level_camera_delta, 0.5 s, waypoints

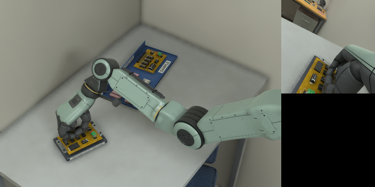R -212 1165 1000, -6 100 -3, -85 -7 -51, 0, tips 22 48 128, 25 64 131, 8 52 90, -13 49 80. Base. Camera 1193, 0 69 72, 100 -1 0

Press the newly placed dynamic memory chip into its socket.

R499518499500500500500t500501500i501496498m500499493r500500494 B500500500
